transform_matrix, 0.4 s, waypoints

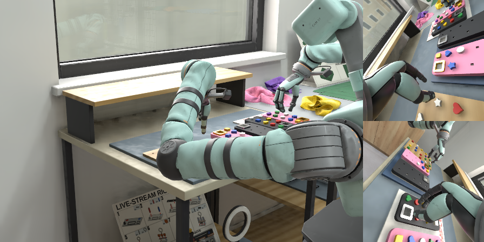R 517 -314 85, 1 2 -100, 49 87 2, 15, tips 12 25 104, 18 53 105, 3 53 106. L 614 -9 71, 1 -2 -100, -60 80 -2, 16, tips 13 -20 105, 13 -60 106, 6 -37 60. Base. Camera -217 1031 479, 64 -72 -28, -75 -66 0
right matrix: -0.869 0.494 0.010 0.517 0.494 0.869 0.016 -0.314 0.000 0.019 -1.000 0.085; gripper: 0.015; thumb: 0.012 0.025 0.104; index: 0.018 0.053 0.105; middle: 0.003 0.053 0.106
left matrix: -0.796 -0.605 0.009 0.614 -0.605 0.796 -0.017 -0.009 0.004 -0.019 -1.000 0.071; gripper: 0.016; thumb: 0.013 -0.020 0.105; index: 0.013 -0.060 0.106; middle: 0.006 -0.037 0.060
base: 0.000 0.000 0.000

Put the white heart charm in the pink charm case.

right matrix: -0.869 0.494 0.009 0.517 0.495 0.869 0.016 -0.314 0.000 0.019 -1.000 0.085; gripper: 0.016; middle: 0.003 0.053 0.105
left matrix: -0.795 -0.606 0.012 0.661 -0.607 0.795 -0.015 0.047 0.000 -0.019 -1.000 0.050; thumb: 0.013 -0.019 0.105; index: 0.012 -0.059 0.106; middle: 0.006 -0.037 0.062
